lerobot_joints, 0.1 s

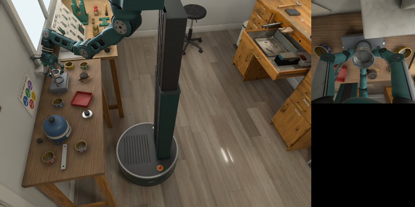R joints 32 43 57 40 -97 96, 559 -222 111, 0 -1 -100, -54 -84 1, 52, tips 0 -34 152, 30 17 152, -29 17 153. Torso joints 775. Base. Camera 83 871 1048, -10 -63 -77, -99 13 2
{"j1.pos": 32.3, "j2.pos": 42.7, "j3.pos": 57.1, "j4.pos": 40.0, "j5.pos": -97.0, "j6.pos": 96.3, "grip.pos": 35, "thumb_x.pos": 0.0, "thumb_y.pos": -34.0, "thumb_z.pos": 151.9, "index_x.pos": 30.3, "index_y.pos": 17.5, "index_z.pos": 152.2, "middle_x.pos": -29.0, "middle_y.pos": 16.7, "middle_z.pos": 152.7, "t1.pos": 775.3, "forward.pos": 0.0, "left.pos": 0.0, "turn_left.pos": 0.0}

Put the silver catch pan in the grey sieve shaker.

{"j1.pos": 32.4, "j2.pos": 42.4, "j3.pos": 52.1, "j4.pos": 39.7, "j5.pos": -92.6, "j6.pos": 92.7, "grip.pos": 25, "thumb_x.pos": 0.0, "thumb_y.pos": -21.9, "thumb_z.pos": 148.3, "index_x.pos": 13.8, "index_y.pos": 8.3, "index_z.pos": 146.3, "middle_x.pos": -11.9, "middle_y.pos": 8.2, "middle_z.pos": 146.6, "t1.pos": 775.4, "forward.pos": 0.0, "left.pos": 0.0, "turn_left.pos": 0.0}
